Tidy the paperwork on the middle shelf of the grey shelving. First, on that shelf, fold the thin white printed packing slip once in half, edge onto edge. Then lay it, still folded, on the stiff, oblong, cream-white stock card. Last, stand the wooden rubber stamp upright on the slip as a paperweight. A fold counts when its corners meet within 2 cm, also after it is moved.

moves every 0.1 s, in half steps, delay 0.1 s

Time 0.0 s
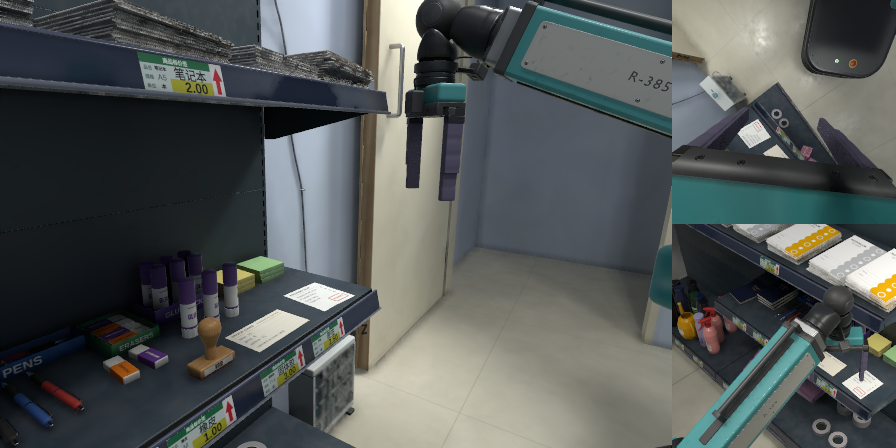C514 R542528422500600500520500402128e562467410

hold
R497510497498498499500
R493524490497494497500
R486544487496488494500
R478562486495480496500
R467574490498474499500
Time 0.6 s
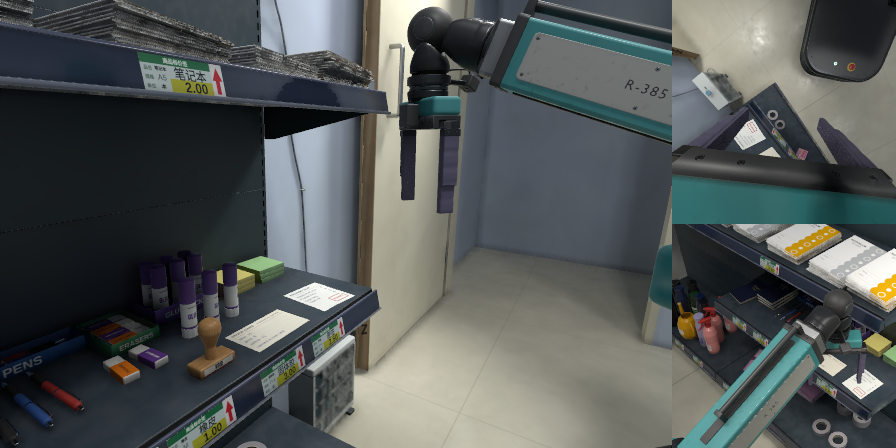C514 R540535420503600498526497404128e559471410

R455576497504472506500
R447574507508470510500
R443566514511470514500
R441558519513472515500
R439550523517476516500
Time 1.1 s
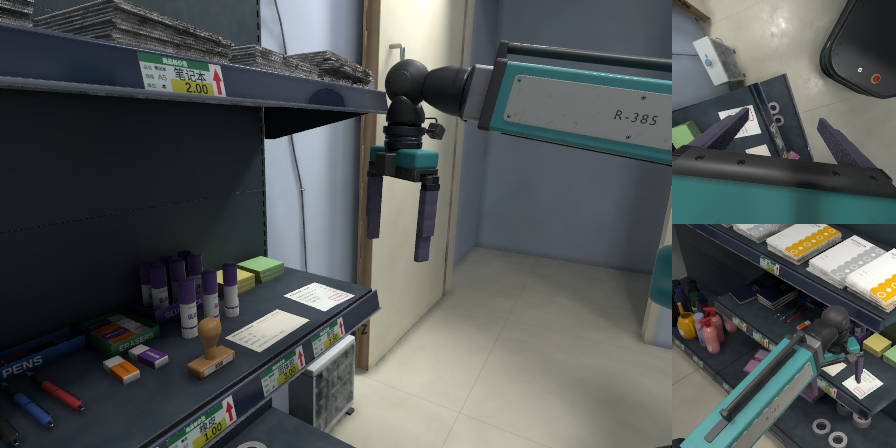C514 R527554421496600504551505414128e552487408

R438542527519476517500
R439536528520478520500
R441530528520478518500
R441524528522480519500
R444516527520482518500
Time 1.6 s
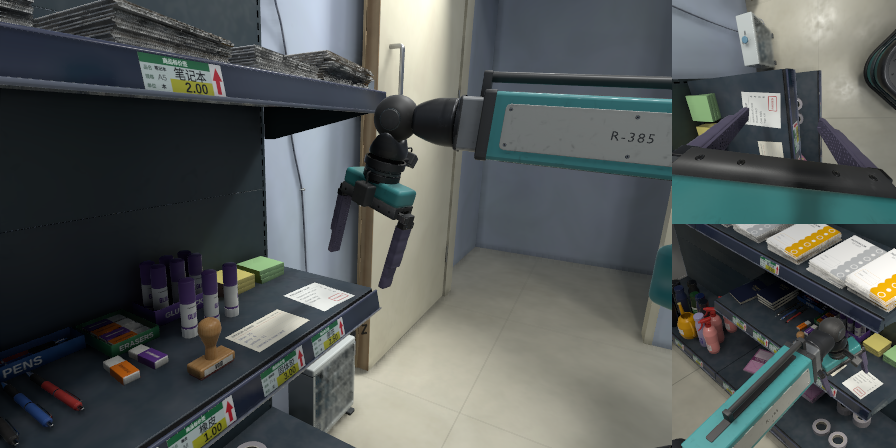C514 R511565428479596518566528430128e548498405

R453512527519484515500
R462506522517488512500
R474504515512492508500
R486502507506496505500
hold
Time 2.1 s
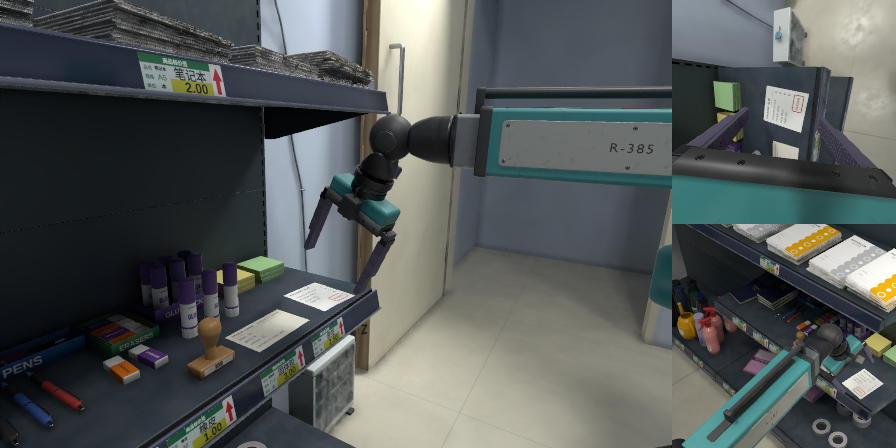C514 R500567434466590528569544443128e547505404

hold
R497502501
R493510506497500497500
R489520510493500492500
R483532514489500486500
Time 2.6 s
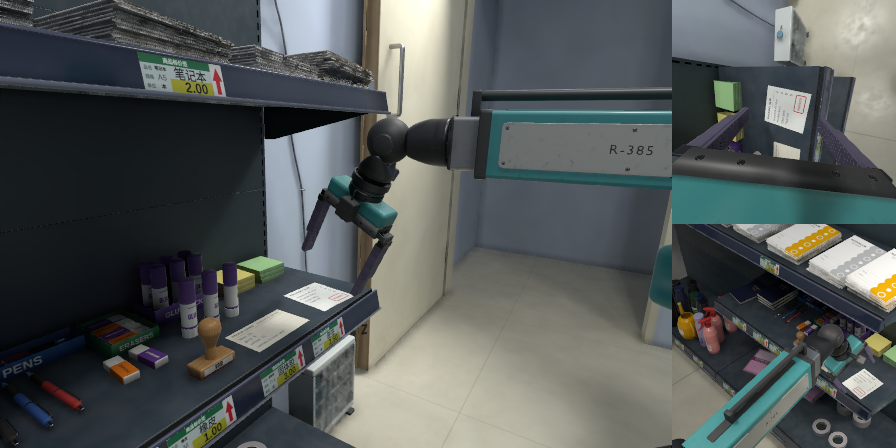C514 R499569435467590527570543443128e546506404

R481540518485500480500
R485538515481500478500
R489532510479500478500
R493526506480500476500
R494524504482500477497
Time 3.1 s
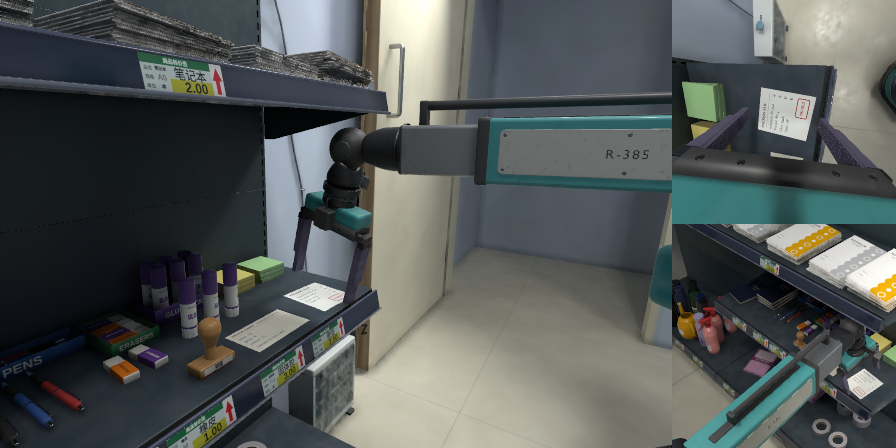C514 R495578438484598512576520438128e530509417

R497520503483500479500
R497516503486500483500
R498514504492500490500
R499514502495500496500
hold
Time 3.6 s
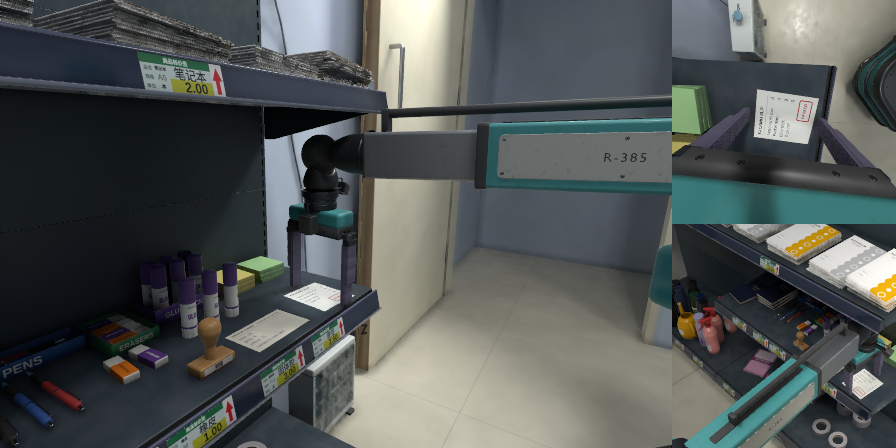C514 R494583439499600501577501437125e517512427

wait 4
R499502497500500500491
R501502498
R502502496500500500481
hold
R501502498500500500490
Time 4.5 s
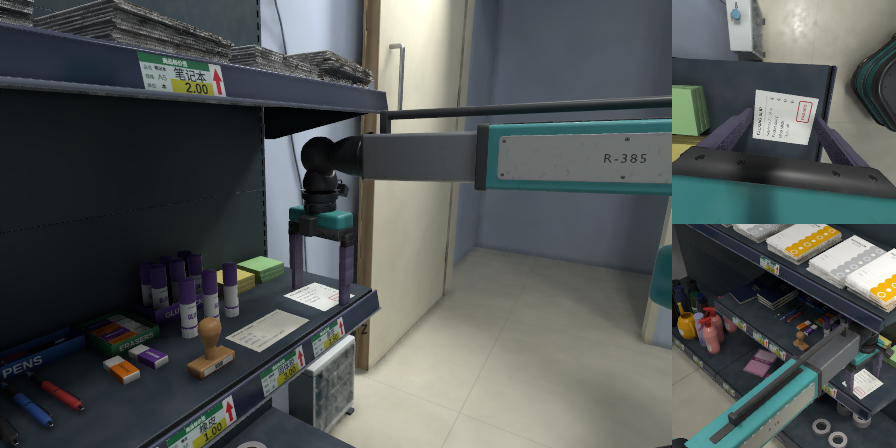C514 R494584439500600500577500437106e516513427

R503504497500500500490
R503506497500500500490
R503506497500500500490
R503508499500500500490
R503508499500500500490
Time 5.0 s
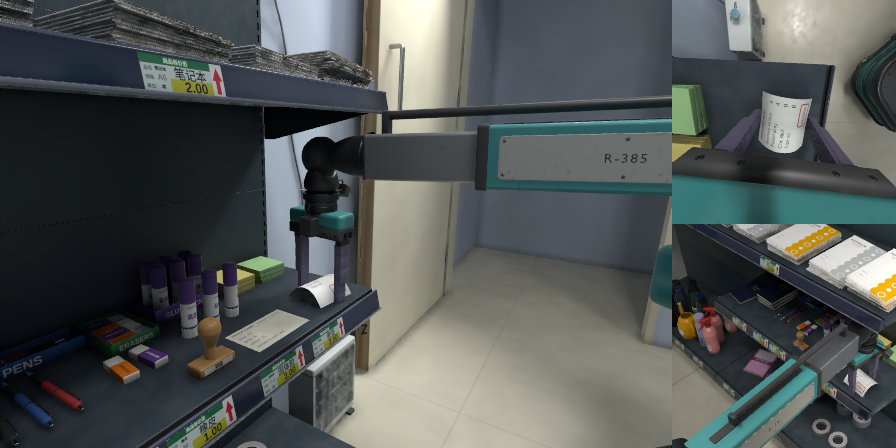C514 R495584438500600500577500437085e517513427

R503508497500500500490
R503508497500500500490
R503508497500500500490
R503508497500500500490
R503508497500500500490
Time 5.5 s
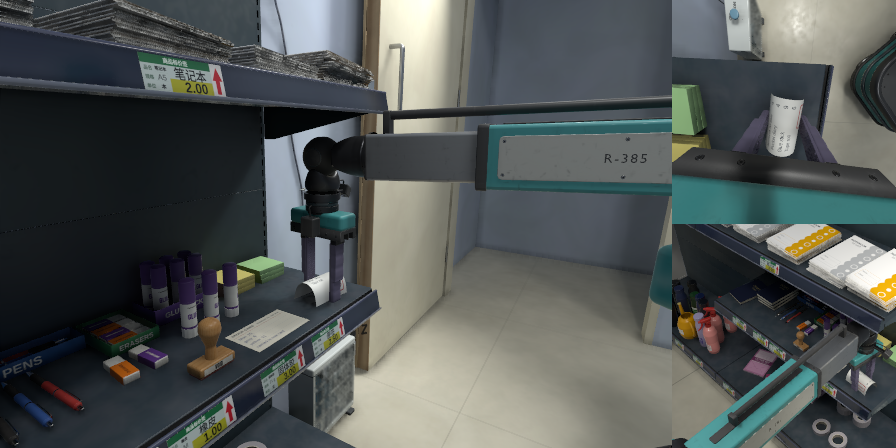C514 R495584438500600500577500437055e517513426

R501508498500500500490
R501508498500500500490
R500508500500500500490
R500508500500500500490
R500508500500500500490
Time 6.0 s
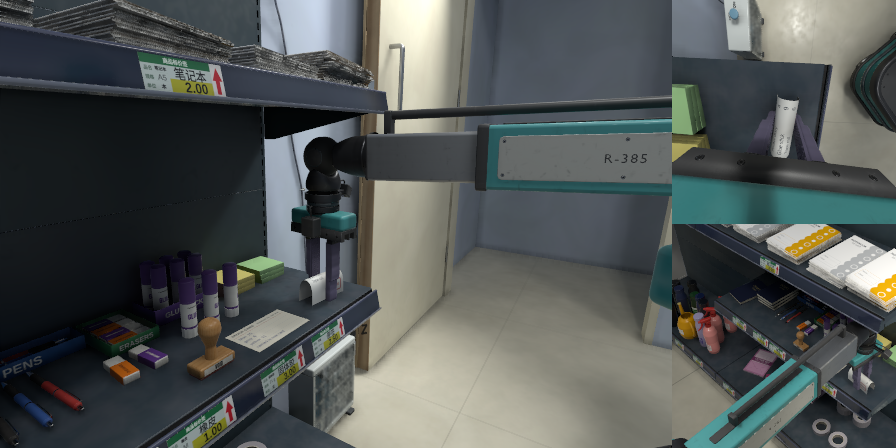C514 R496584437500600500577500437033e518513426

R500508500500500500490
R500508500500500500490
R500508500500500500493
R500508500500500500493
R500508500500500500495
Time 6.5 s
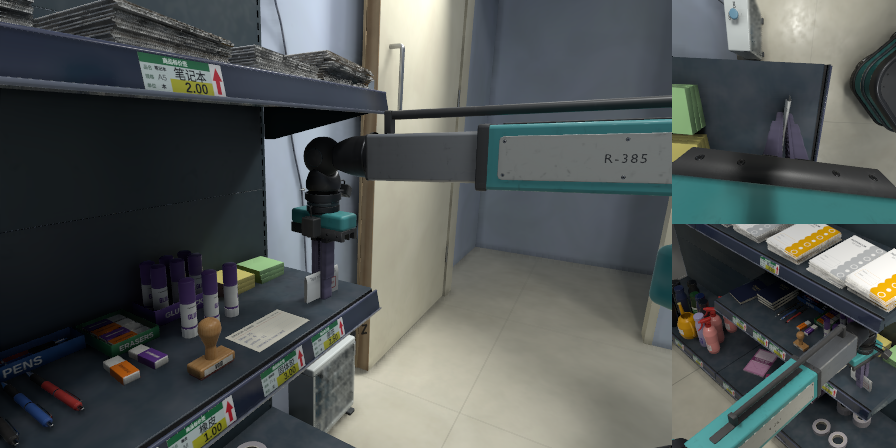C514 R496584437500600500577500437005e518513426

hold
hold
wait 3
R499502502503500503500
R499498502507500510500
R499494502513500515500
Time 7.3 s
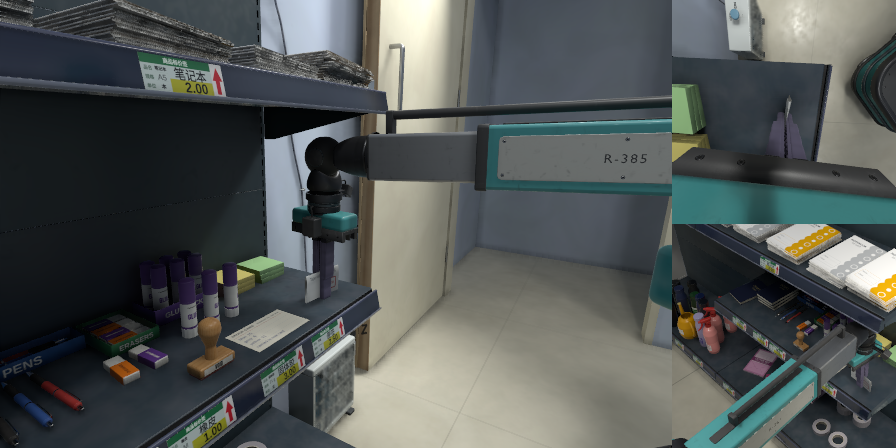C514 R496584437498600501577502437002e518513425

R500492500516500518500
R500494500519502522500
R499496502522502525500
R499498502523500528500
R498496499521498527500
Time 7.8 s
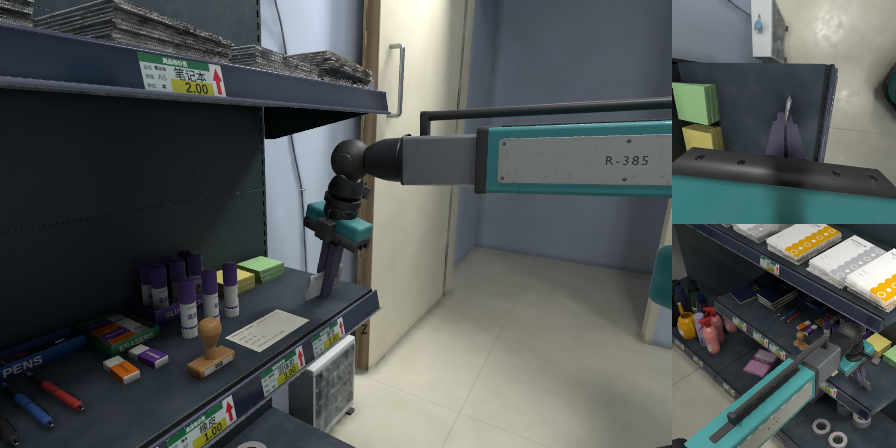C514 R496582438479596518574527439002e531513416

R498496499519500522500
R500496500516500518510
R500496500513500515500
R500498500508500510524
R500498500
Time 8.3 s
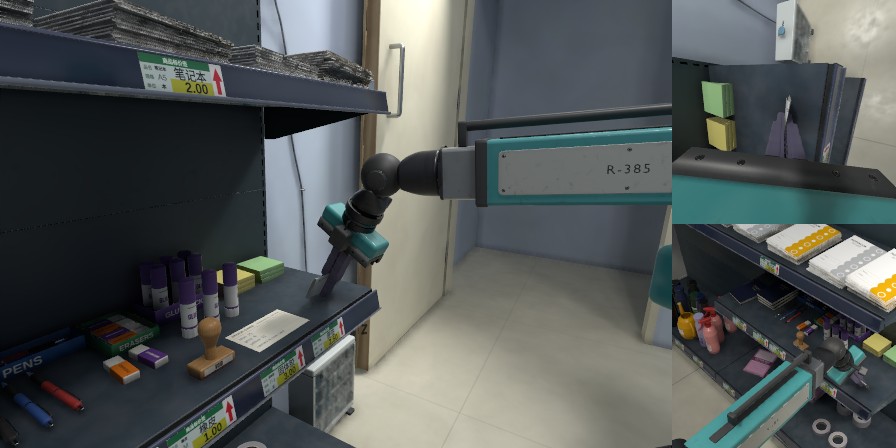C514 R496581438463587531568549445003e544517406

R500496500501500503532
R501498498
R507504494497500497522
R507500494
R511504490495500496521
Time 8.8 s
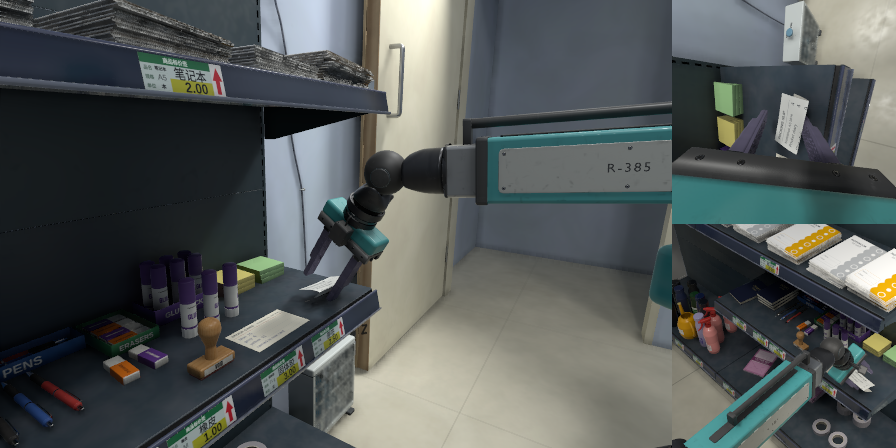C514 R494578439460586533566552446062e545516405

R508500493497500497500
R511504490
R508500493
R504496495496502498500
R503492499493512501500
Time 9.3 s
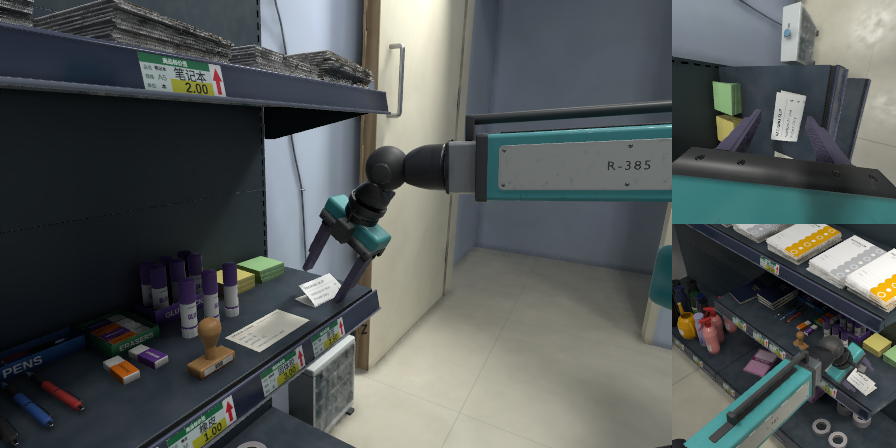C514 R495577438461586532567551445082e545515405

R503490499488522503500
R503490497481536507500
R504490495476548509497
R506492496474554508500
R505498498474556508500
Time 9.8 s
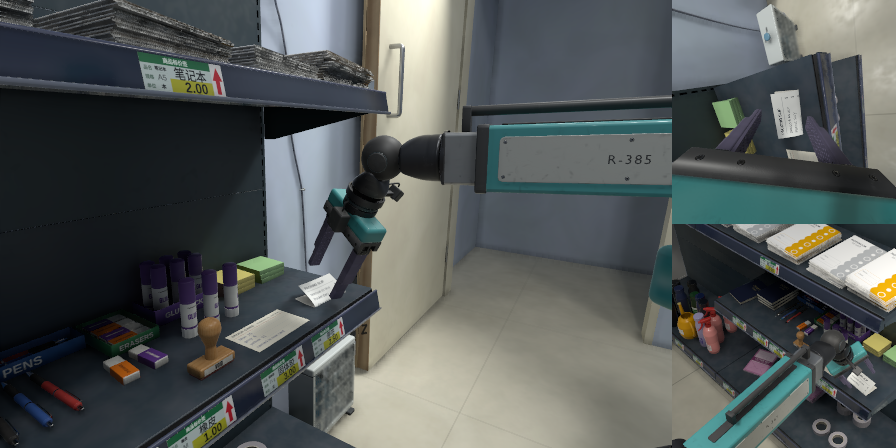C514 R496574437465589530543543421082e544511406

R503504499476558509500
R503508499477560507496
R503510497477560507500
R503510497475560506500
R503508497475560506500
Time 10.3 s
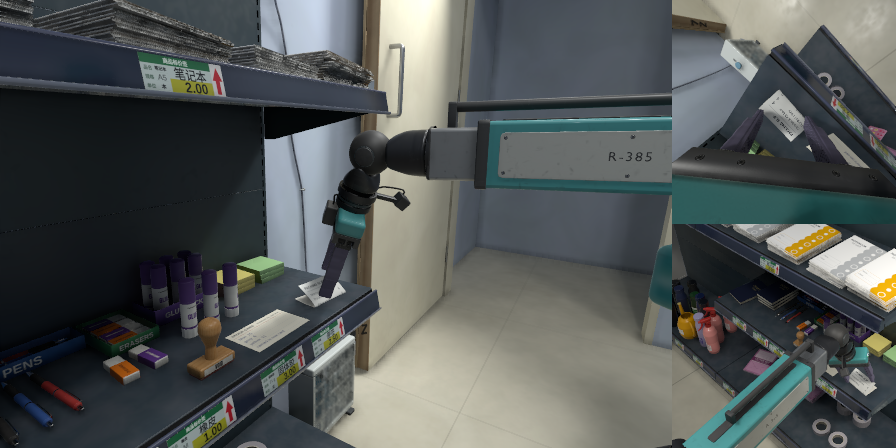C514 R497576436474593526491525403075e539510407

R502508496477558507495
R502508496477556507500
R503508497480552506500
R501506498484540506500
R501504498489526504500
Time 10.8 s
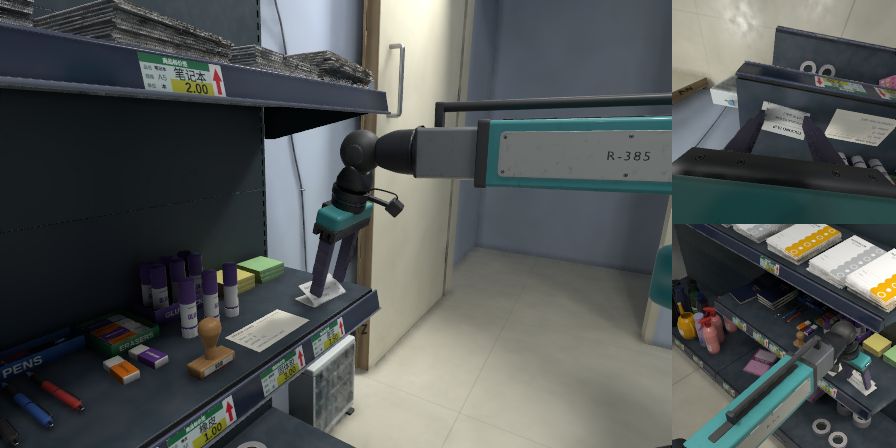C514 R498578436480596518443504418070e535510412

R500502500495514502500
R500500500
hold
hold
R501502498496498494500
R501504498492498490500
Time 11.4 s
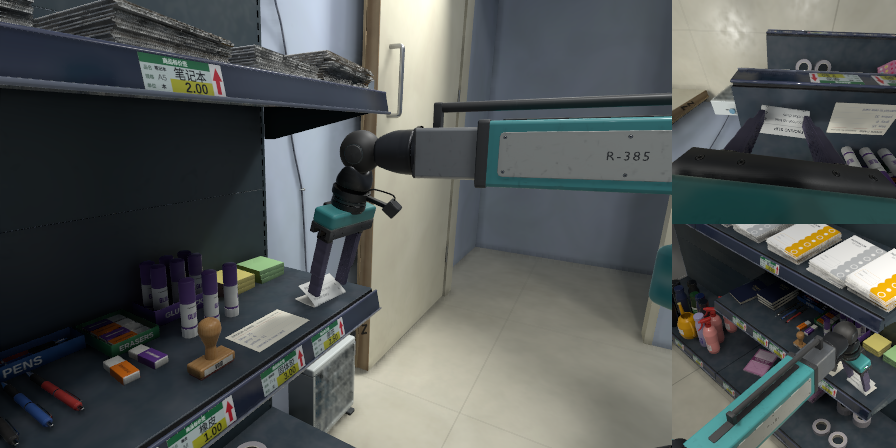C514 R498578435480597516436500423070e535510413

R498506499489500486500
R501508498487500485500
R501508498487500485500
R502508496487500485500
R501510498489500486500
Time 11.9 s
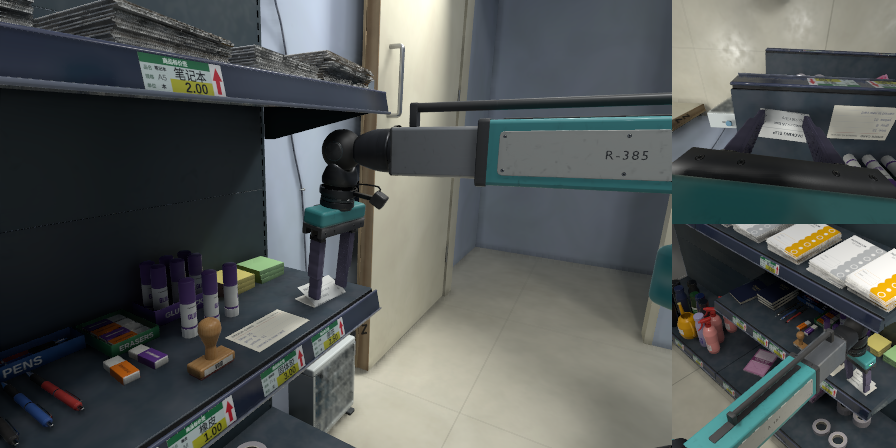C514 R498580435493600506437500423070e527510419

R501514498491500487500
R501518498
R500518500
R500512500
hold
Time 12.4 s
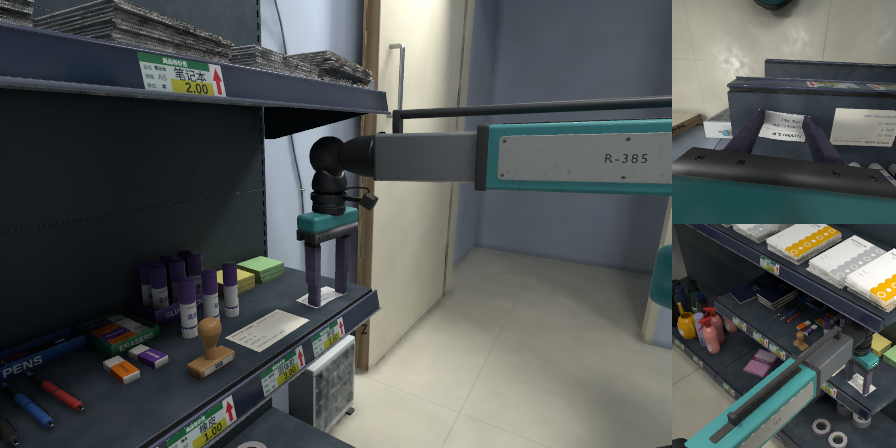C514 R499583435500600500437500423070e521512423

R500506500500500500490
R500506500500500500490
R500506500500500500490
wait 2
R500506500498500499490
hold
R500506500500500500500
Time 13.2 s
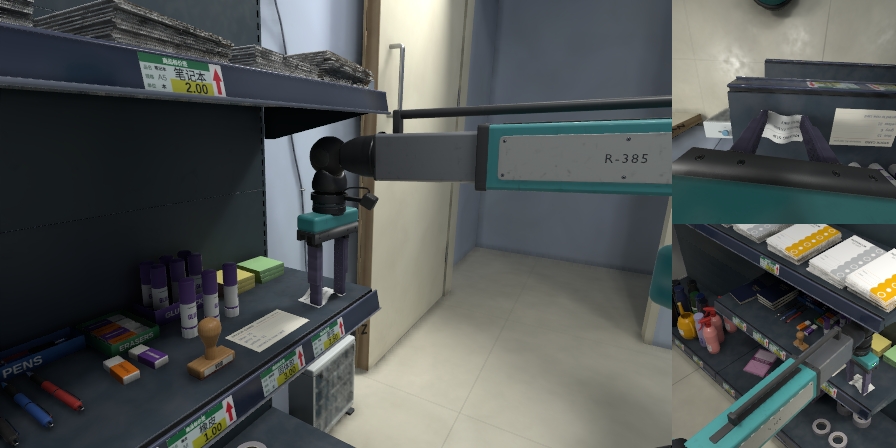C514 R499583435500600500437500423060e521512423

hold
R500506500500500500496
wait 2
R500504500
R500498500
R500492500500500500540
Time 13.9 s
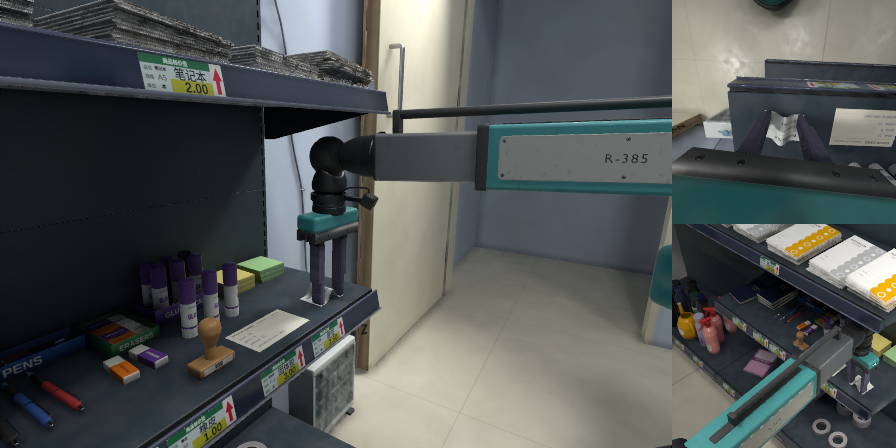C514 R499583435500600500437500423048e521512423

R497484501500500500540
R497482503500500500540
R497490501500500500540
R500496500500500500540
R500500500500500500540
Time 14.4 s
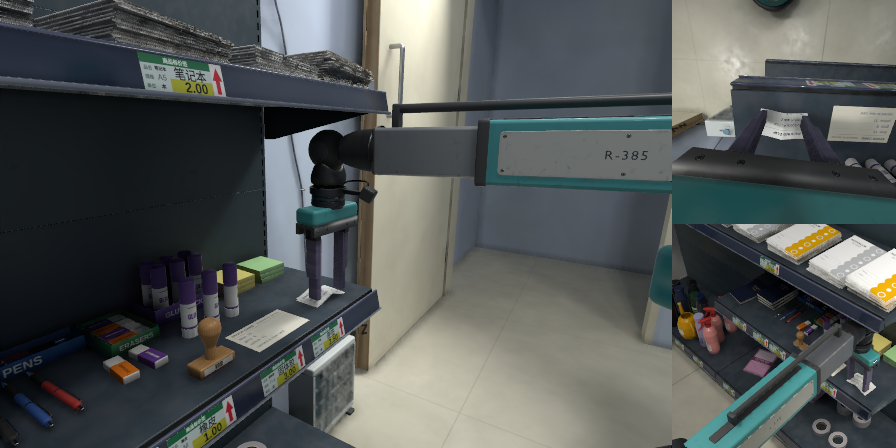C514 R498580435500600500437500423074e520510423

R500500500500500500527
hold
hold
hold
hold
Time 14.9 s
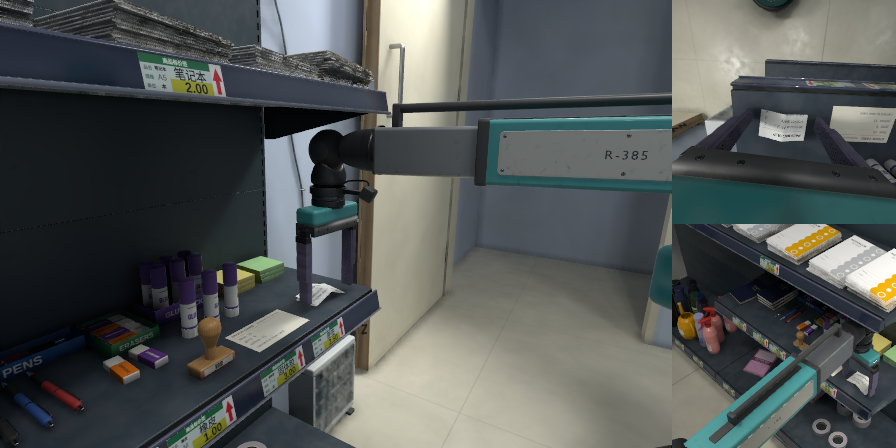C514 R498580435500600500437500423115e520510423

R494508504500498500500
R490516507500496500500
R491518505
R497516501
R500510500
hold
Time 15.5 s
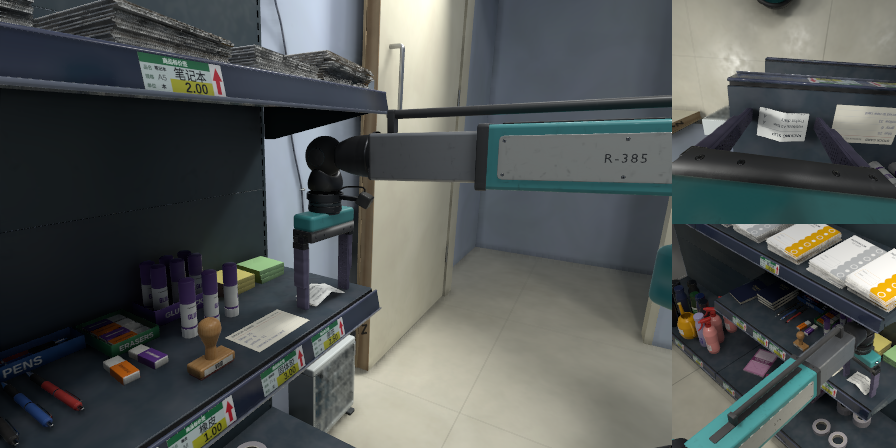C514 R497584436500600500438500421115e519513424

R500504500500500500468
hold
hold
hold
hold
hold
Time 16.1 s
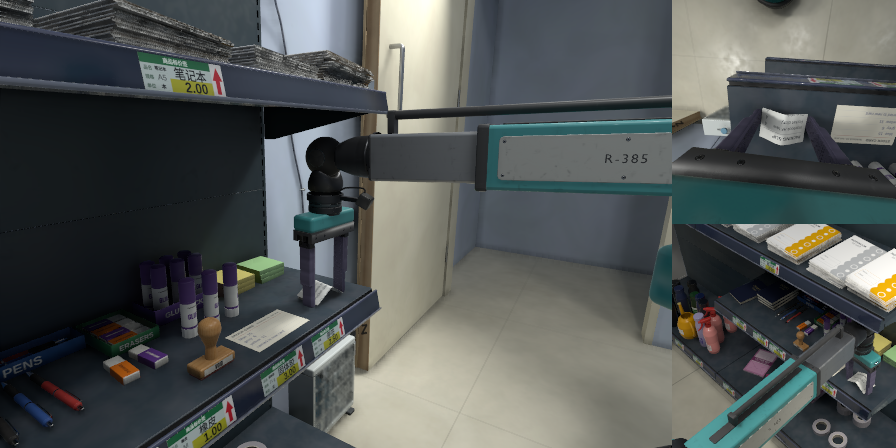C514 R497584436500600500438500421083e519513424

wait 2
R495492491
R489482480
R476480461500498500500
R466490443500496500500
R458498433500494500500
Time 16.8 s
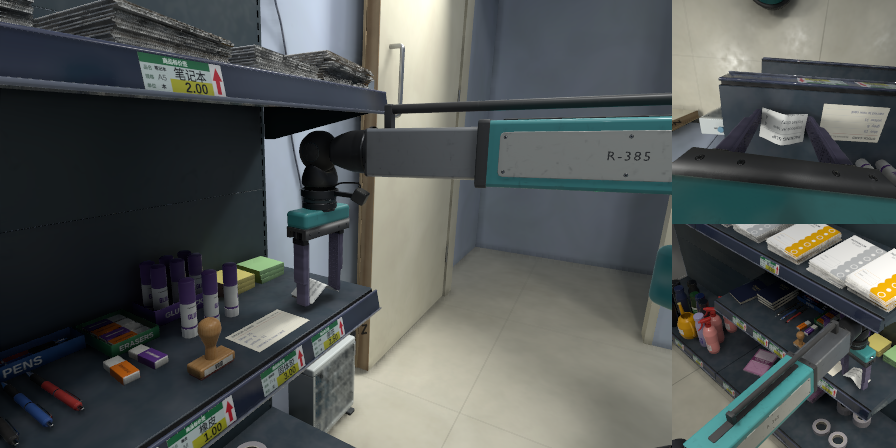C514 R493581430500600500439500421083e517510420

R457498430500494500500
R457500430500494500500
R457500430500494500500
R458502433499496502500
R463506440497496501500
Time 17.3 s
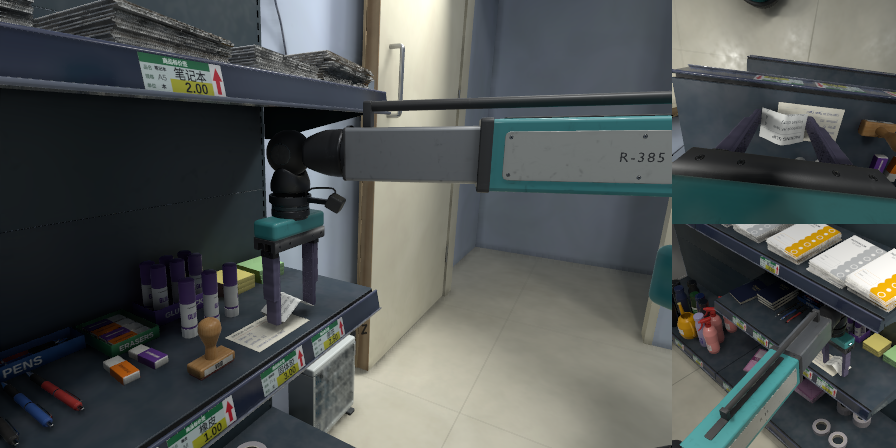C514 R482581411500600501443501418083e506510404

R472512455
R482514472500498500500
R491510487
hold
R502500501
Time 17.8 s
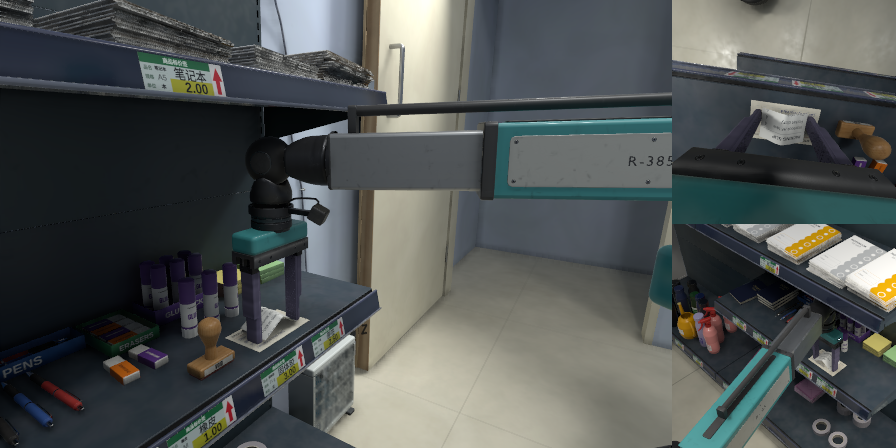C514 R477583402500600501445501417083e501512396

hold
hold
hold
R500500500500500500523
hold
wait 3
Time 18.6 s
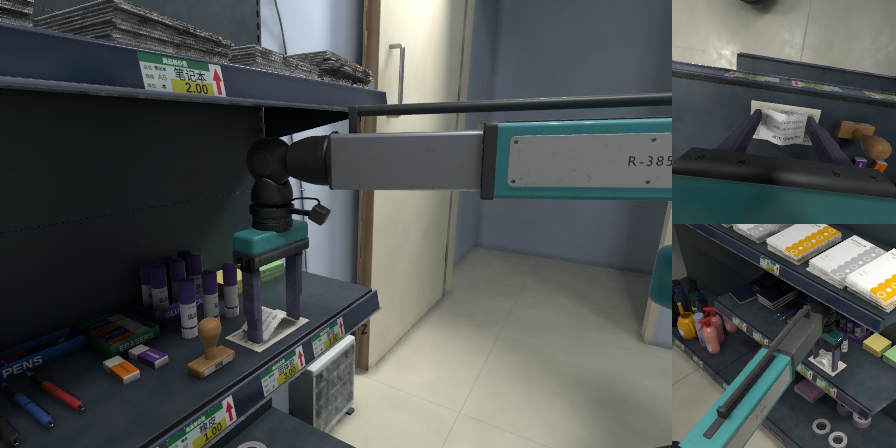C514 R477583402500600500445500417089e501512396

hold
R500496500501500503500
R501488498504500506500
R505478494509500513495
R508472488513500519500
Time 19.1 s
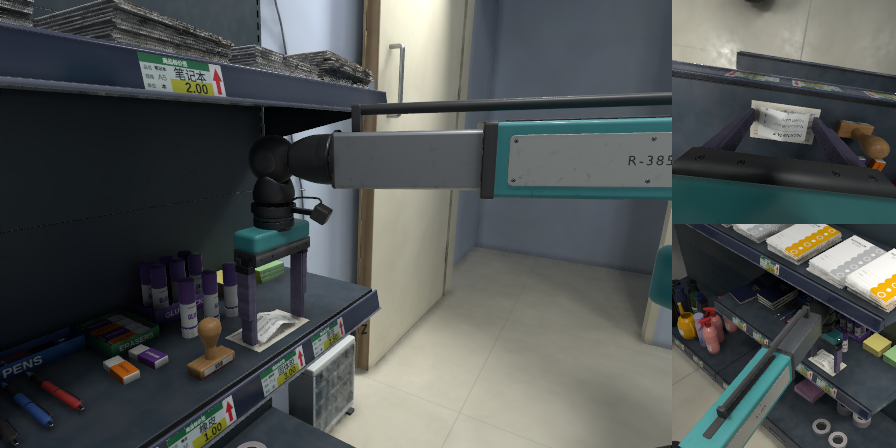C514 R477582402498600501445500417106e502511395

R510470483515500524485
R512468479516500527500
R511468474518500528475
R510468472519500526500
R499466462519500526466
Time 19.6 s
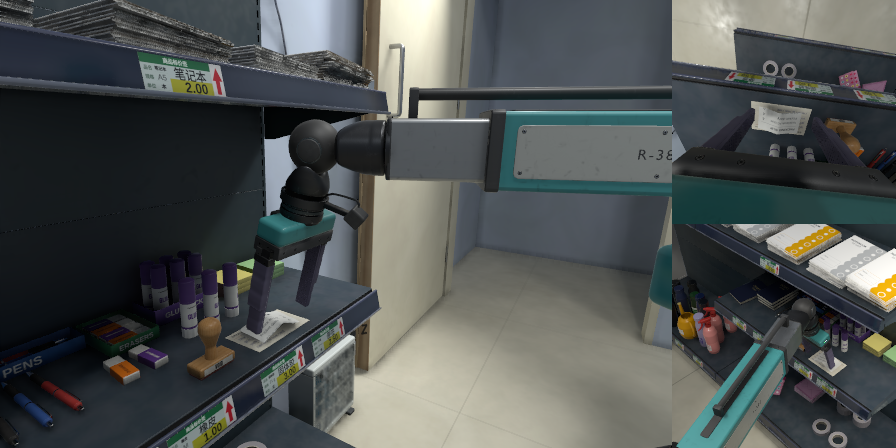C514 R480574397476596515445500417106e521507382

R484464449518500528500
R466464439517500525485
R452468432513500519500
R445472432511500516496
R449476438508502512500
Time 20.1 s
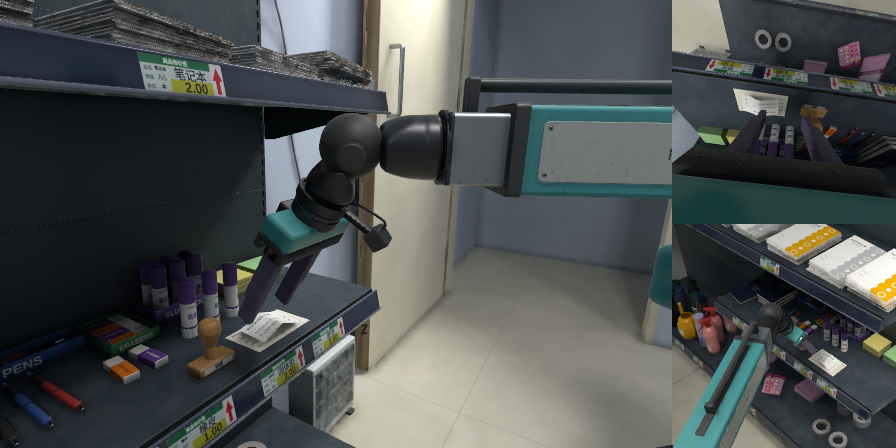C514 R474565383456585530444500417066e530506362

R459480451507502510500
R469488466505500509500
R482492481
hold
R499500497
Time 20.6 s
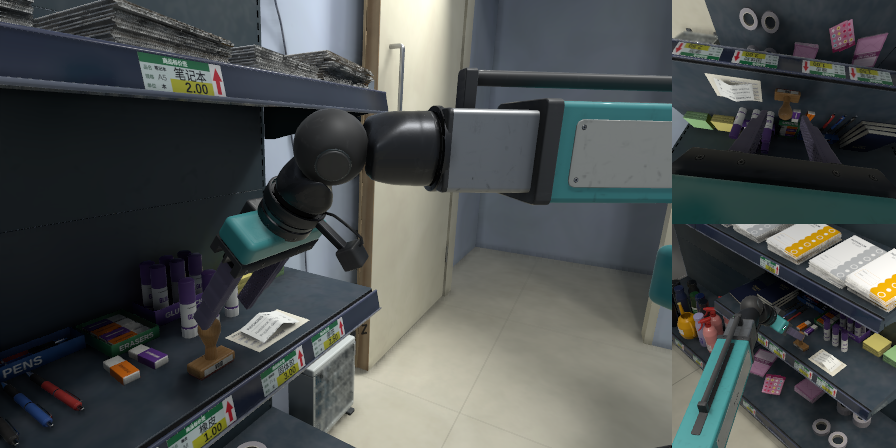C514 R464560372449579535444500417062e525505349

hold
R500500500
R497504503500500500497
R490514507
R484526511500498500500
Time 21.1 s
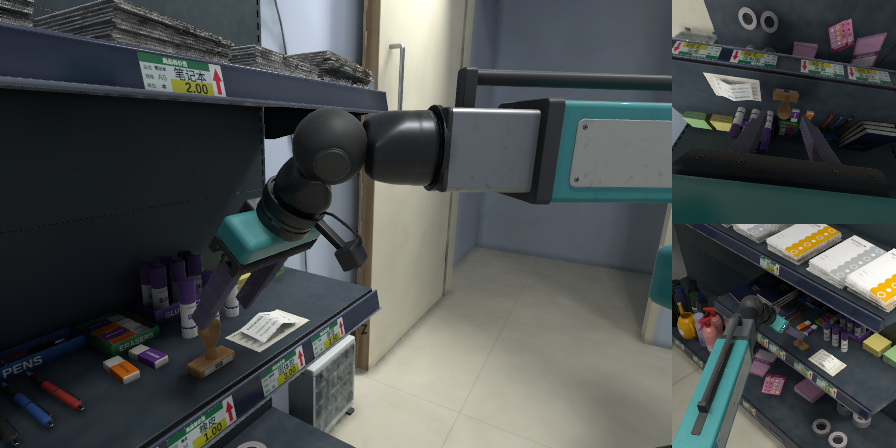C514 R464561372449579535444500417062e524506349

R478534514500498500496
R473538516500498500496
R473538516
R478532514500498500500
R483522510
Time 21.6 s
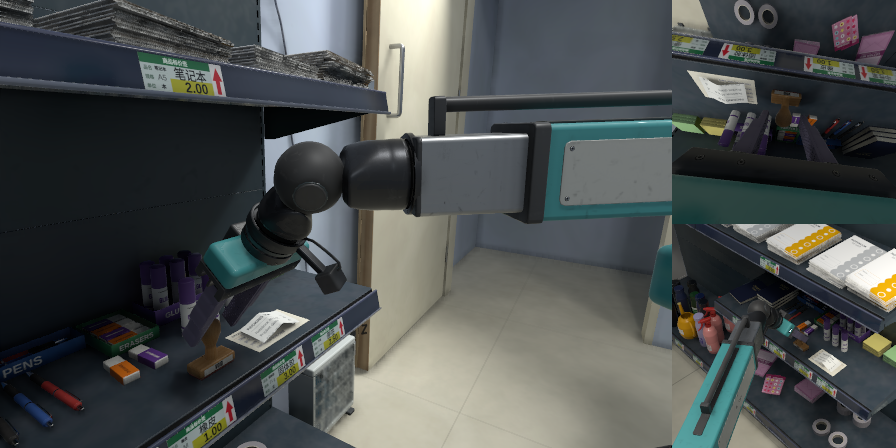C514 R458569375449579534445500417056e519513353

R490516507500498500467
hold
R499502502500500500500
hold
hold
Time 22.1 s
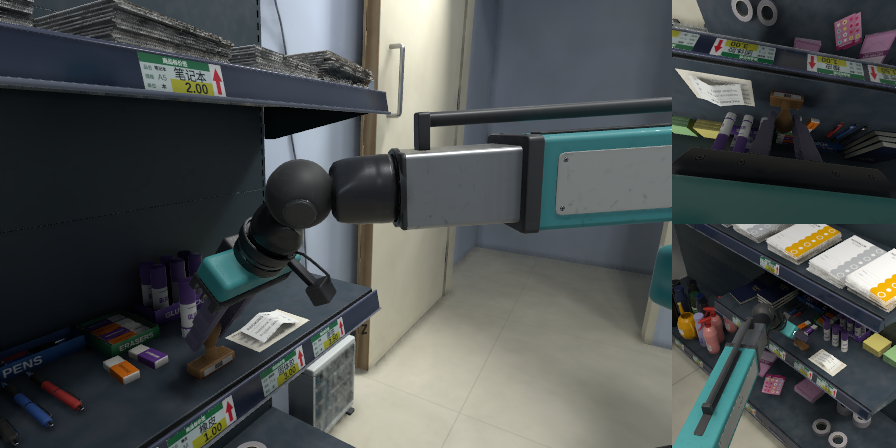C514 R456573377448579533446500416029e517516354

R501486503
R504470511500500500490
R516462529
R527464547
R538476563
R543490574500502500500
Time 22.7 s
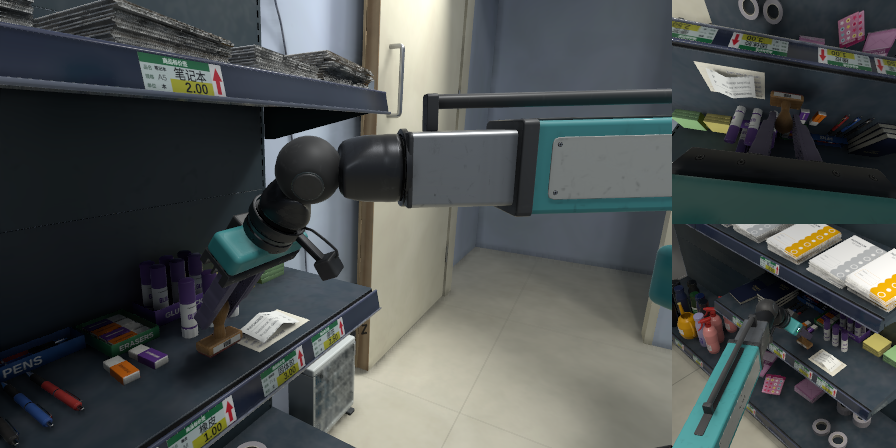C514 R459566383448579533446500416029e520510359

R545498581
R544500577
R536510562
R526522545
R514530524
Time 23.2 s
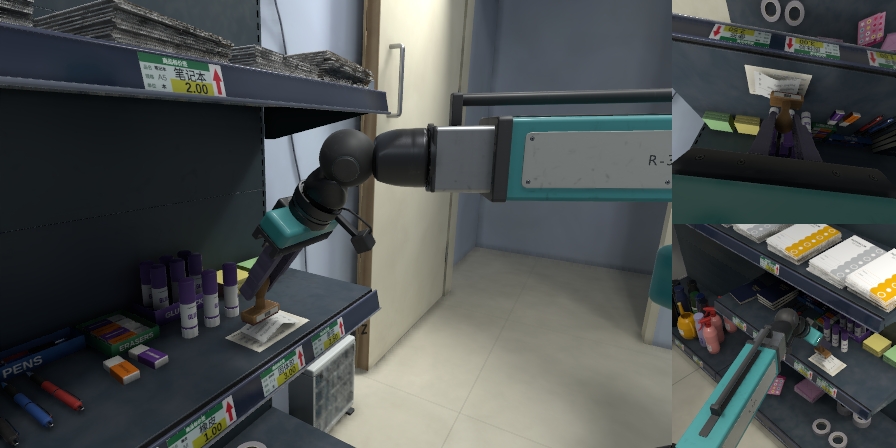C514 R470566402448579533445500416029e531510375

R504530506
R500524500
R500518500
hold
R500502500
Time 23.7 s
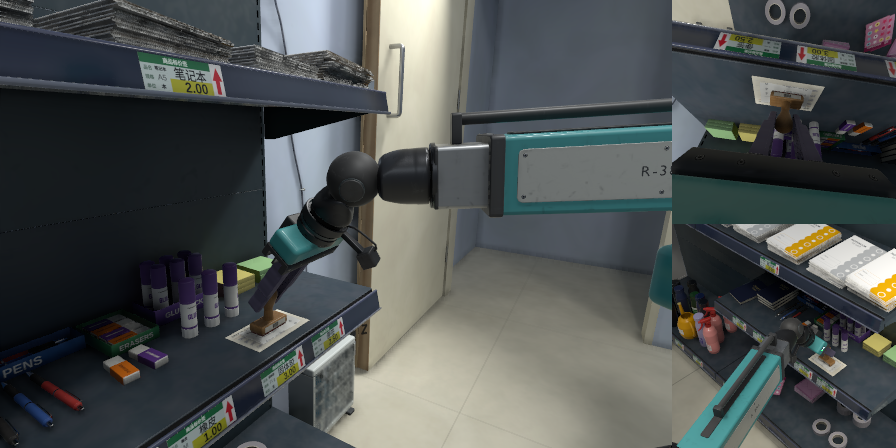C514 R471573405448579534445500416029e532515377

hold
hold
R500500500500500500536
hold
hold
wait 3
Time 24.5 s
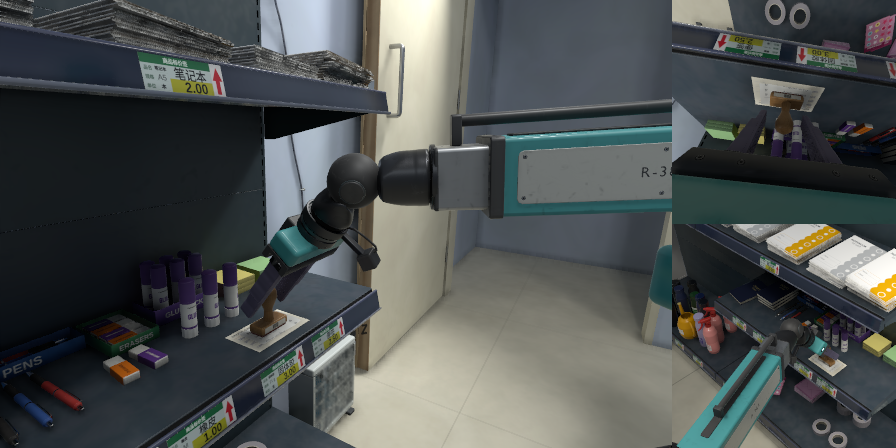C514 R471573405448579534445500416065e532516377

R503494497
R513482491497500497500
R528468482495500491500
R544458471491500485500
R557454462487500481500
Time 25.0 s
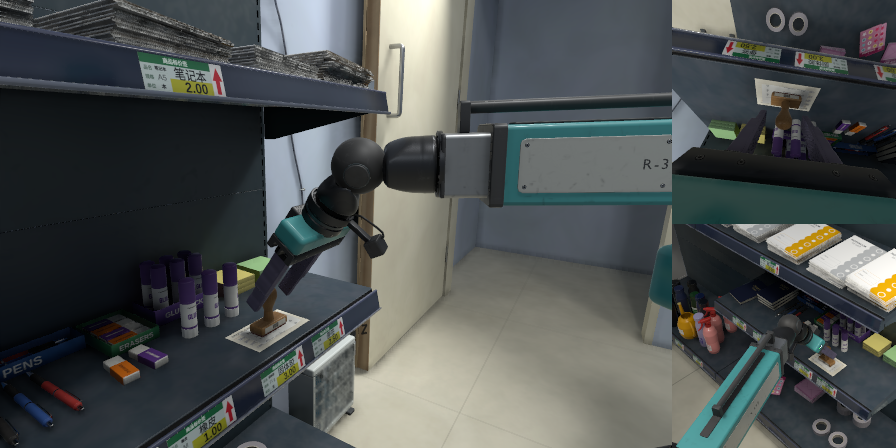C514 R476568402452582532445500416065e534511377

R564460454483500475500
R567470453482500472500
R564474456482500472500
R554478463485500476500
R538484473488500482500
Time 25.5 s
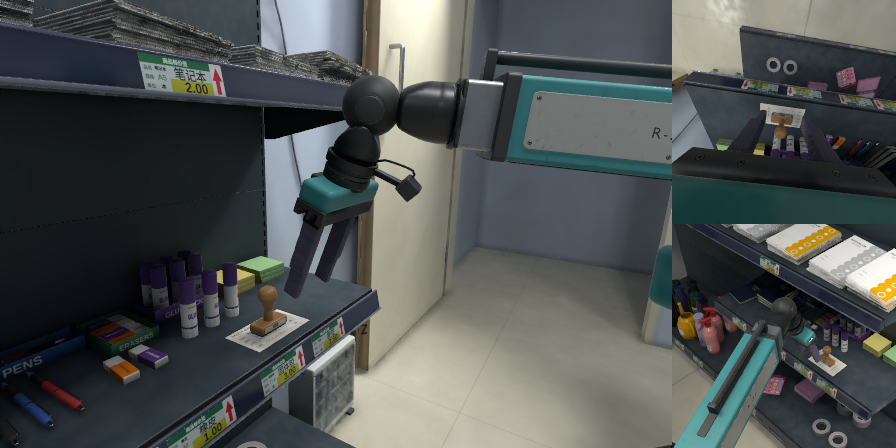C514 R492558391472594519445500416065e537496375

R523490484492500488500
R510496493
hold
hold
R500500500
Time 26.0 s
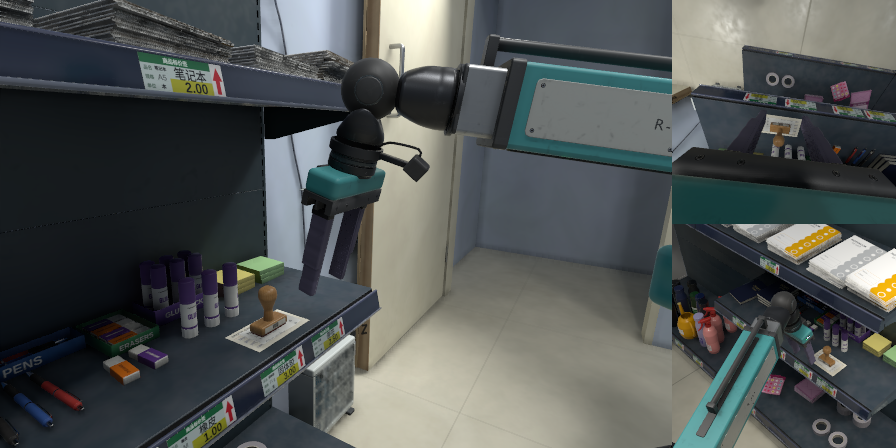C514 R497557388478597514445500416065e536492375

hold
hold
hold
hold
hold
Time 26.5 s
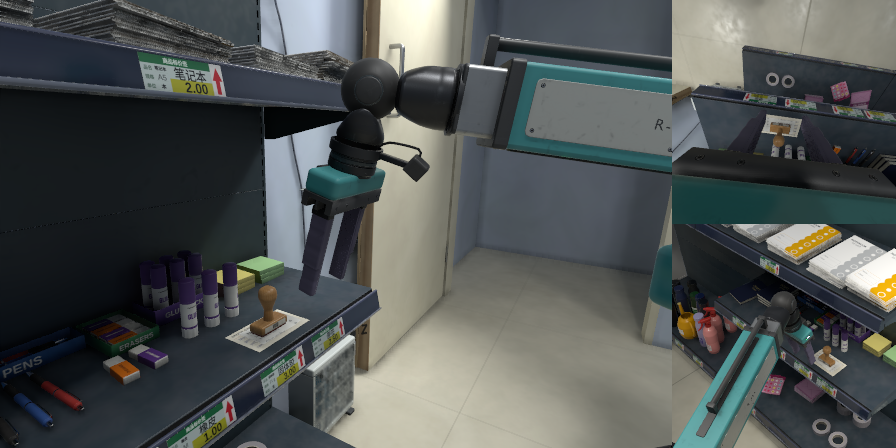C514 R497557388479597514445500416065e536492375

done
